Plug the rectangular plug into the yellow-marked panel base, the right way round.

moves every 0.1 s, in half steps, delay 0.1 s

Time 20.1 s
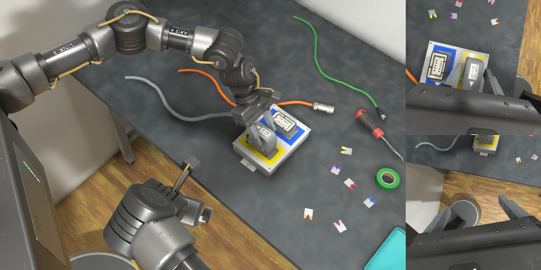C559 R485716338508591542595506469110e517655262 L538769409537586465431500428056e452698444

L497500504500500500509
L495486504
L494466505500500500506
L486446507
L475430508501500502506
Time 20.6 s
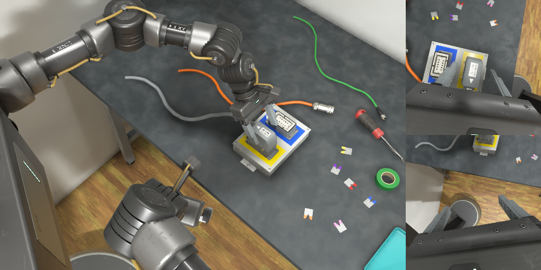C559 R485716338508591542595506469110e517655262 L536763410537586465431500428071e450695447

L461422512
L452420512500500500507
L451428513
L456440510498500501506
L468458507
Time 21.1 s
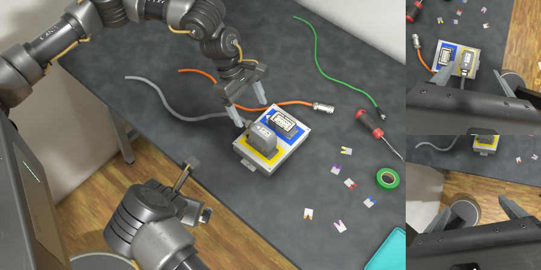C559 R485716339508591542595506469110e517655262 L526745413537586466431501427090e443686454

L480472505
L490486503
hold
hold
hold
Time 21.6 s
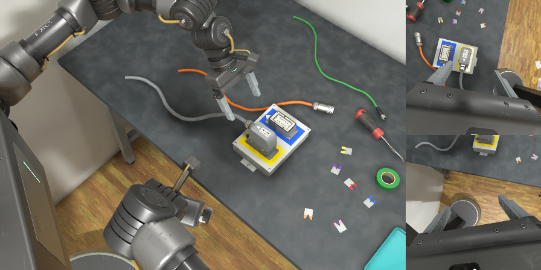C559 R485716338508591542595506469110e517655262 L522740414537586465431500427090e439682458

hold
hold
hold
hold
hold
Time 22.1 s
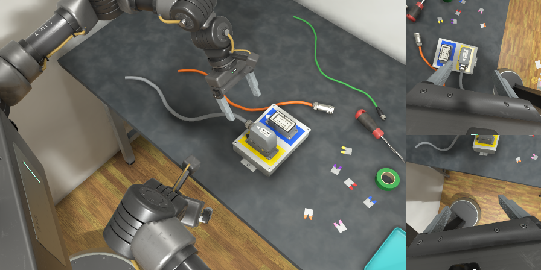C559 R485716338508591542595506469110e517655262 L522740414536586465431500427090e439682458

hold
hold
hold
hold
hold
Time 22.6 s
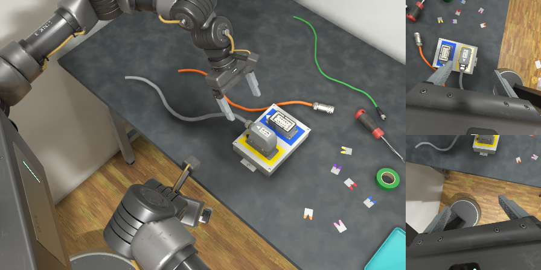C559 R485716338508591542595506469110e517655262 L522740414536586465431500427090e439682458

done
